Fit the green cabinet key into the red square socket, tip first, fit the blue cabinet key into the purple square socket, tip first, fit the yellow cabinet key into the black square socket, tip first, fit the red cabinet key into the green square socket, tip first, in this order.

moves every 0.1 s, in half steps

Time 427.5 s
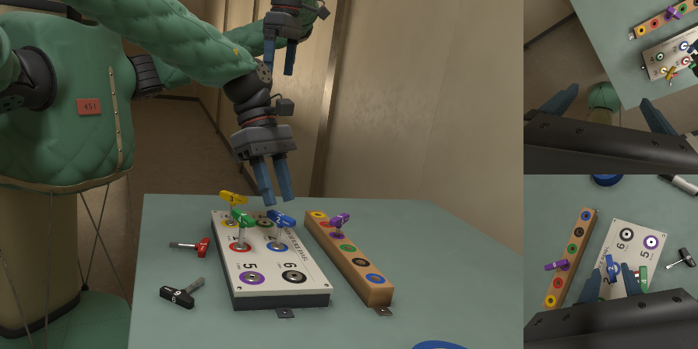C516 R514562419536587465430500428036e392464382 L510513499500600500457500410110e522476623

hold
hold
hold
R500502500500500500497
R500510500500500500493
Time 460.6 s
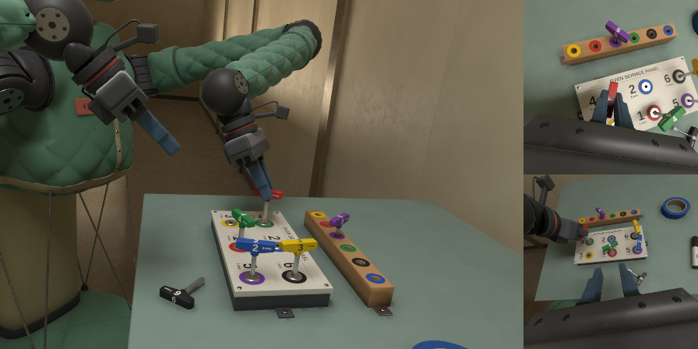C516 R470539404566571524534500406030e311512362 L510568443548587487474500403012e525490566

L499508503
L499508503
L499508503
L499506503
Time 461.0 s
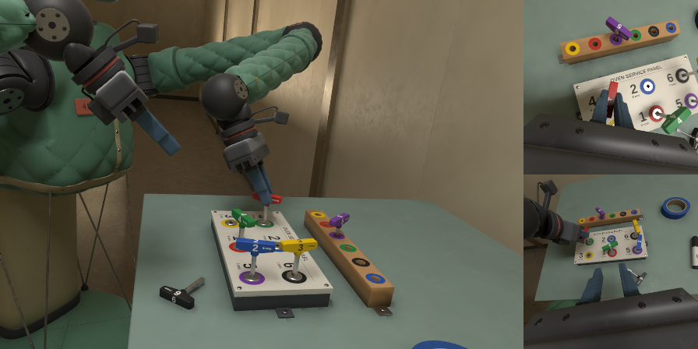C516 R470539404566571524534500406030e311512362 L510571443548587487474500403012e525491566

L499502503
hold
L499498503
hold
hold
L499498503500500500524
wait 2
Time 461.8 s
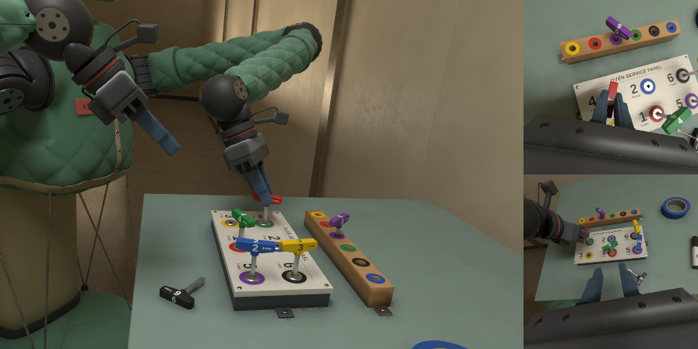C516 R470539404566571524534500406030e311512362 L510571443548587487474500403013e525491565

hold
hold
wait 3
L497486504e497496493
L494472505e496490495
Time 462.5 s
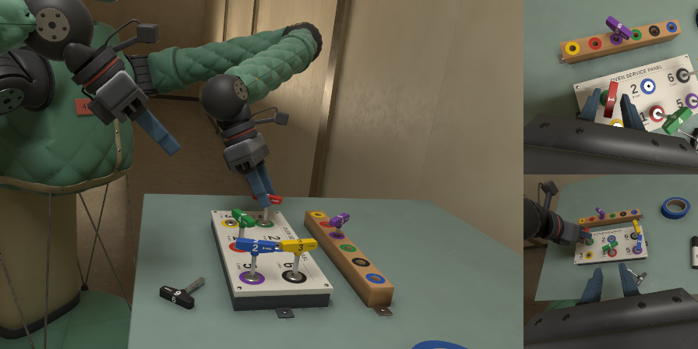C516 R470539404566571524534500406030e311512362 L510570443548587487474500403036e525491566

L490452507e494480501
L488438512e494478507
L489426523e493468517
L489424532e494468525
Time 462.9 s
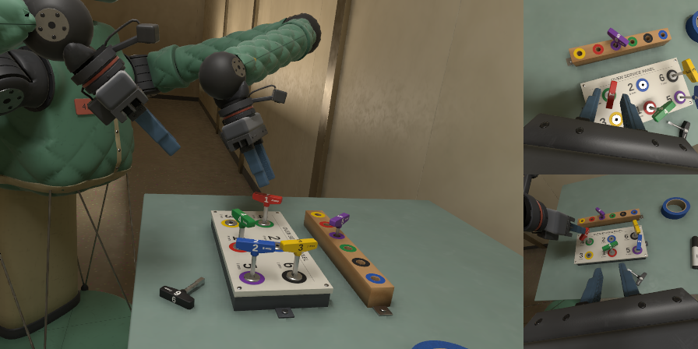C516 R470539404566571524534500406030e311512362 L508559445548587487474500403036e523484569

L486420544e495466536
L485428552e497472541
L487434553e496472542
L488450545500500500500
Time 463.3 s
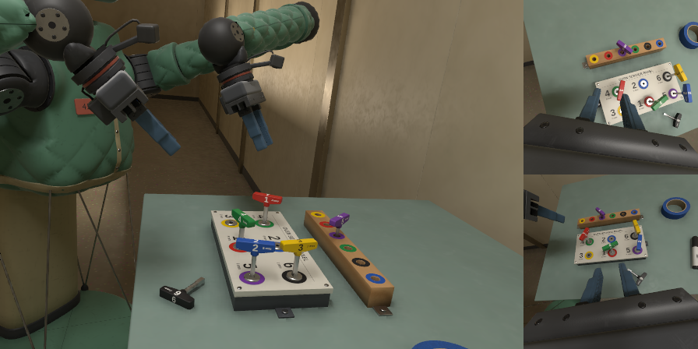C516 R470539404566571524534500406030e311512362 L505544455548587487474500403036e522476579

L493466532
L496480520
L498490510
hold
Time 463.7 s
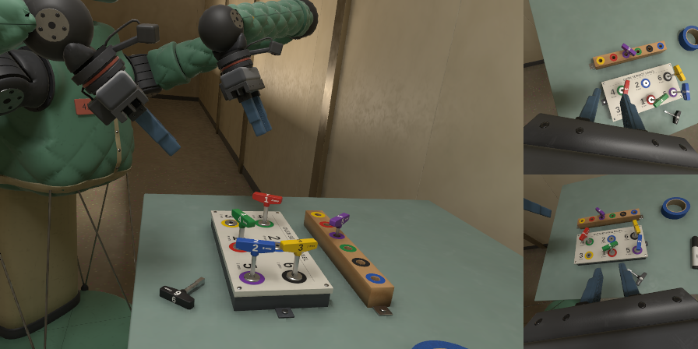C516 R470539404566571524534500406030e311512362 L505540459548587487474500404036e522474584

hold
L497496504
hold
hold
